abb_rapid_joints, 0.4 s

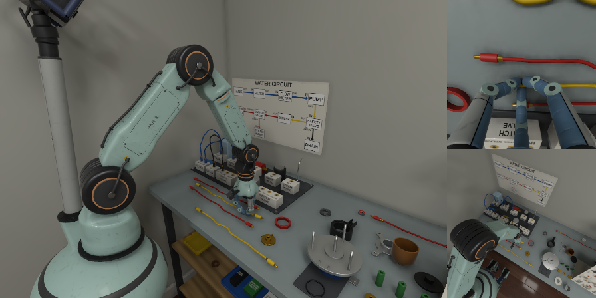R joints 10 31 116 3 24 -76, 410 -81 16, 0 -1 -100, 45 89 -1, 6, tips 0 -10 148, 10 5 148, -11 6 148. Torso joints 274. Base. Camera -154 -593 590, 62 69 -38, 73 -68 -5
MoveAbsJ [10.3,31.3,116.4,2.5,24.4,-75.6], vmax, fine, tool0;
g_MoveTo 6.3;
Set_thumb [0.0,-10.0,147.9];
Set_index [9.8,5.0,147.7];
Set_middle [-10.9,6.3,147.8];
Set_torso [274.4];
Set_base [0.0,0.0,0.0];

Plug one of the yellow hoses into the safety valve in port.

MoveAbsJ [10.3,29.8,116.6,2.3,26.0,-75.4], vmax, fine, tool0;
g_MoveTo 23.5;
Set_thumb [0.0,15.8,132.5];
Set_index [-19.6,-11.2,125.3];
Set_middle [18.3,-10.7,125.5];
